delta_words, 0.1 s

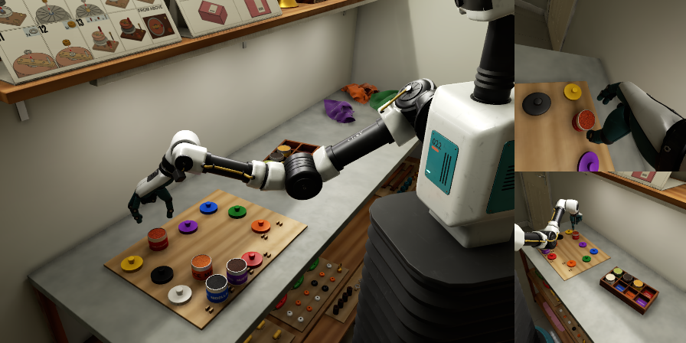R -294 670 936, 0 100 1, -99 0 -16, 66, tips 15 7 124, 24 87 125, 6 87 125, -10 40 66, -21 40 59. Base. Camera 792, -1 50 87, 100 1 0

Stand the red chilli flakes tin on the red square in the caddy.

R left 2 down 42 away 6 close 1t500500500i500500500m500500500r500500500l500500500 B500500500
